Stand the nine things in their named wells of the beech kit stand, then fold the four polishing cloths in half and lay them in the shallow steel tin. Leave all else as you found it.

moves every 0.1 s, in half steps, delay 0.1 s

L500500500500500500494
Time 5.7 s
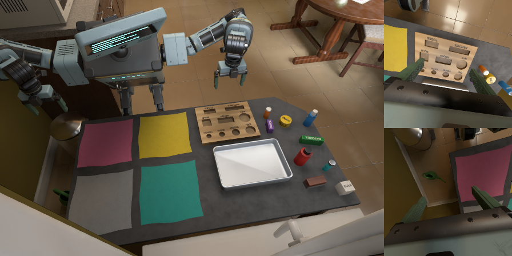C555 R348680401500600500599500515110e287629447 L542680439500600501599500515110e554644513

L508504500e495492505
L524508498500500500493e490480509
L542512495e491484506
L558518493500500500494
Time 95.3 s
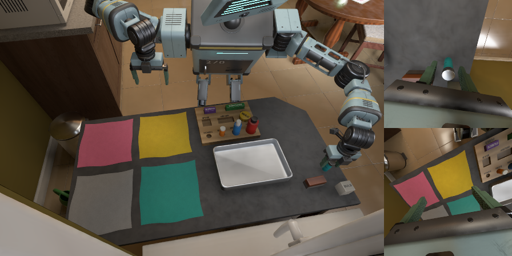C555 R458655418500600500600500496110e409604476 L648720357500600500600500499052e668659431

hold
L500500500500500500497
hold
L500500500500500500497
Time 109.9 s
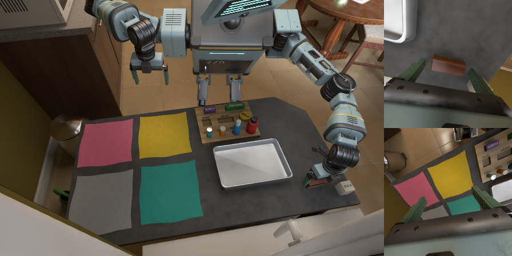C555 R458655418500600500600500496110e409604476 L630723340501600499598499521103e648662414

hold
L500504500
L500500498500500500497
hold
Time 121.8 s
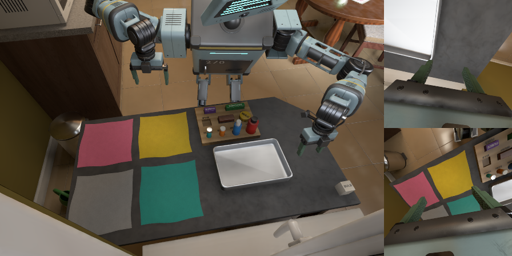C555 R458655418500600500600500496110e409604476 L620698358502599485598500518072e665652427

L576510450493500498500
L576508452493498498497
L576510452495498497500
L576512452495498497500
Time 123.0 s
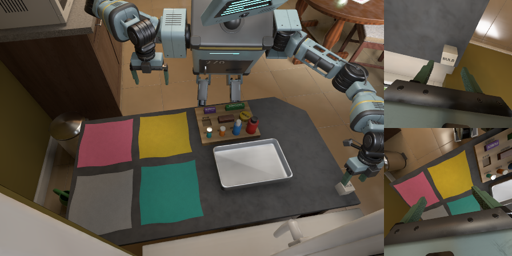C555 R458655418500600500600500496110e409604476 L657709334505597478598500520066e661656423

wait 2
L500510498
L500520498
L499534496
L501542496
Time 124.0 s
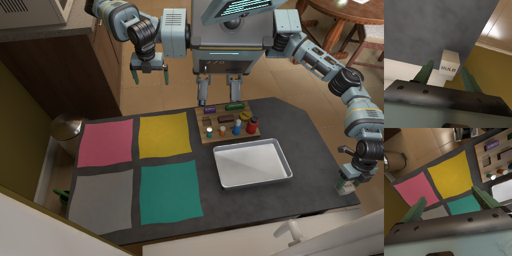C555 R458655418500600500600500496110e409605476 L658721333505597478598500520066e658661422

L500512498
hold
L500500500
L500500500500500500497
hold
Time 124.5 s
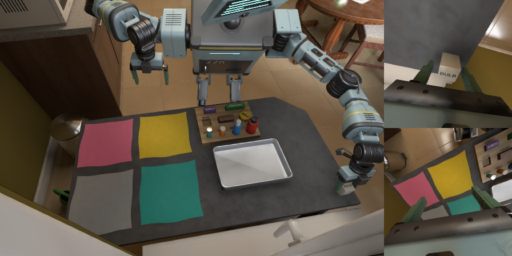C555 R458655418500600500600500496110e409605476 L657724332505597478598500519066e657662421

hold
L500500500500500500497
hold
L500500500500500500497
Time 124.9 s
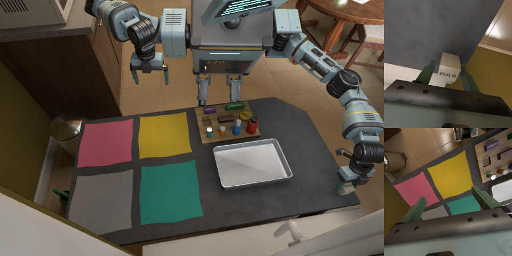C555 R458655418500600500600500496110e409605476 L658724332505597478598500519060e657662421

hold
L500500500500500500497
hold
L500500500500500500497
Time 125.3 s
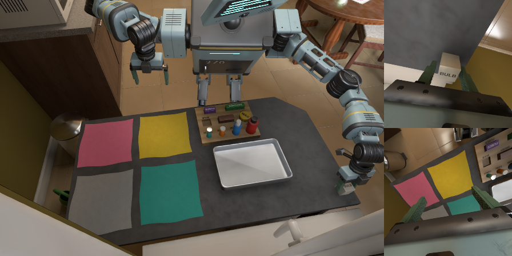C555 R458655418500600500600500496110e409605476 L658724332505597478598500519054e657662421

hold
L500500500500500500497
hold
L500500500500500500497
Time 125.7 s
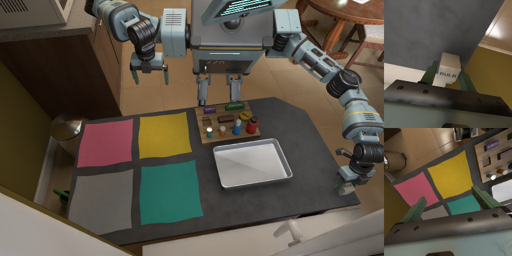C555 R458655418500600500600500496110e409605476 L658724332505597478598500519048e657662421

hold
L500500500500500500497
hold
L500500500500500500497
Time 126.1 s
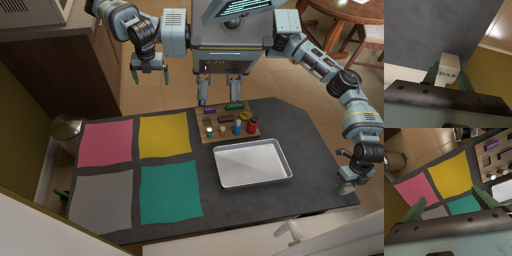C555 R458655418500600500600500496110e409605476 L658724332505597478598500519042e657662421

hold
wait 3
L500484502
L499464502
L499444502
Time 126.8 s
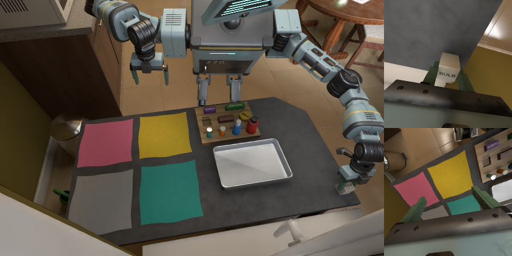C555 R458655418500600500600500496110e409605476 L658722332505597478598500519041e658662421

L497432505e512468507
L486426510e517462510
L468432519
L445454526
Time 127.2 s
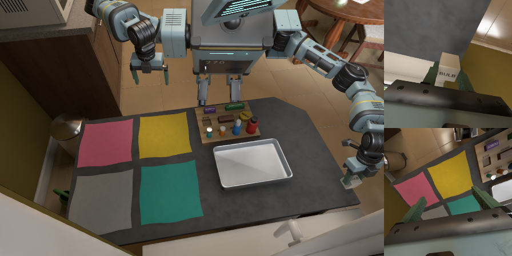C555 R458656418500600500600500496110e409605476 L655707334505597478598500519041e661656423

L431472530
L422486534
L422490534
L420490533500502502500
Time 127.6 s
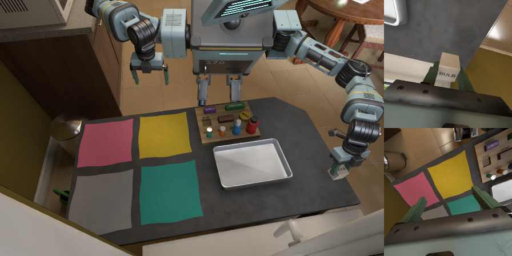C555 R458655418500600500600500496110e409605476 L640701341505597478598499519041e664653425

L420490533e498494499
L420490535
L422490534
L422490534500502500500
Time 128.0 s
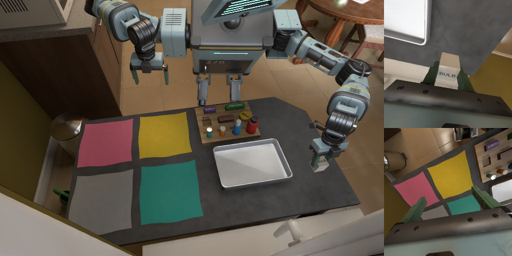C555 R458655418500600500600500496110e409604476 L624699348505597477598499518041e664653425

L422490534
L422490534e478494479
L422488532e476492477
L422488532e471494474
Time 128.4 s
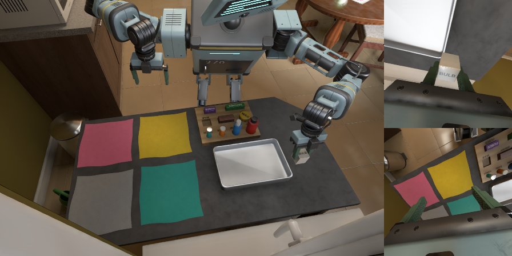C555 R458655418500600500600500496110e409605476 L607697356505597477598499518041e660653422

L422490534e469496475
L422490534500502502500e466496473
L422488534500502502500
L422490534
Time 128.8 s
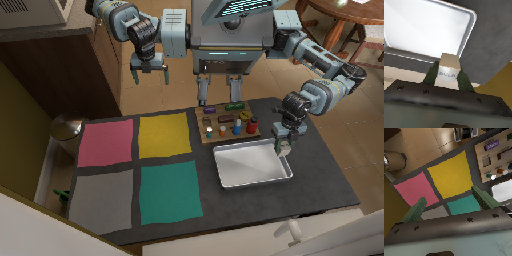C555 R458655418500600500600500496110e409605476 L590694363505597477599499517041e653651416

L422488534
L423490536
L423490538500502500500
L426494542e448490476
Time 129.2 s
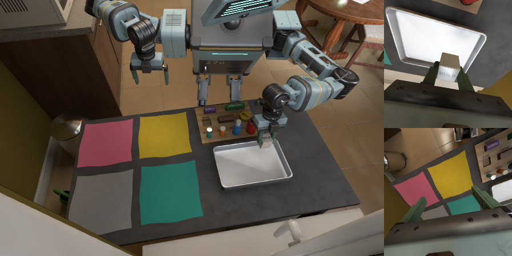C555 R458655418500600500600500496110e409605476 L573692371505597477599499517041e643651410

L427496545
L429496547
L432500550
L433502552
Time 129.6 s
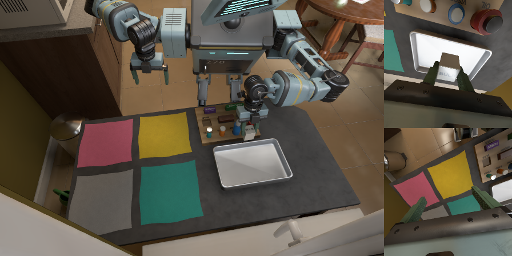C555 R458655418500600500600500496110e409604476 L557691381505597476599499516041e632650405

L436504556e440484484
L436504557502500501500e445470487
L439504559e442476490
L439504559
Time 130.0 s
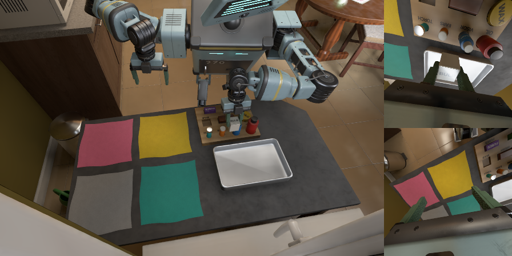C555 R458655418500600500600500496110e409605476 L543692393505597477599499516041e619647402

L439506559
L439506559e429490497
L438506557e428470502
L438508557e427480504
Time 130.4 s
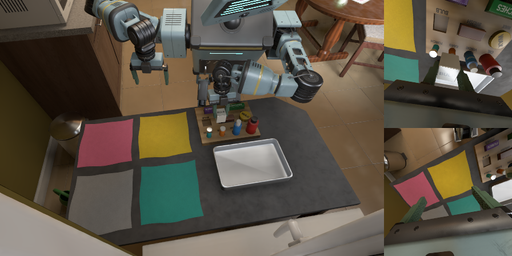C555 R458655418500600500600500496110e409604476 L530693405505597477599499516041e604645401

L442518556e429502506
L455540542e446522506
L472562528e464532505
L487574514e479538505
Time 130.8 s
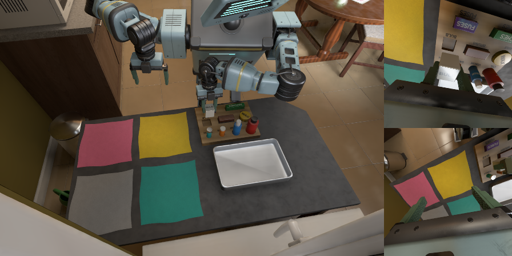C555 R458655418500600500600500496110e409605476 L519699416505597476599499516041e590645402

L495574505
L500560500
L500544500
L500522500
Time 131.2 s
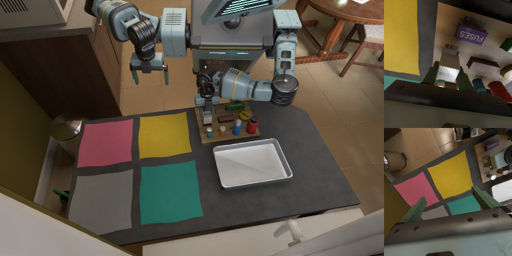C555 R458655418500600500600500496110e409604476 L518714417504597476599499516041e587653403

hold
hold
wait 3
L502502500
L502502500502500500500
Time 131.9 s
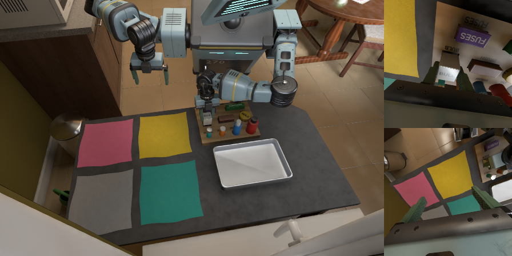C555 R458655418500600500600500496110e409604476 L518716417504597476599500516041e587654403

L502504500
L500504498
L500506500
L500510500
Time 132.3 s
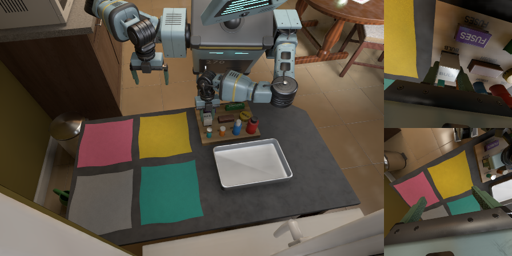C555 R458655418500600500600500496110e409604476 L518717417505597477599499516041e588655403

L500514500
L500514500
L500514502
L500516500
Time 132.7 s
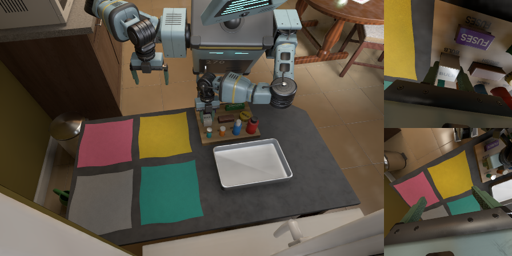C555 R458655418500600500600500496110e409604476 L518719417505597477599499516041e587657403

L500514500
L500508500
hold
hold
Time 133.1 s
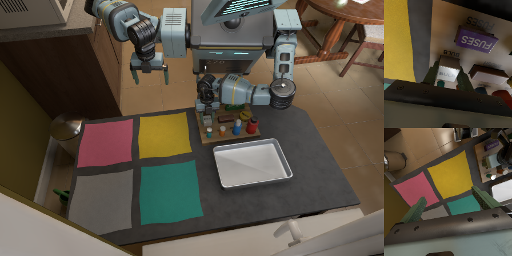C555 R458655418500600500600500496110e409604476 L518722417505597477599499516041e587658403

hold
hold
L500500500500500500516
hold
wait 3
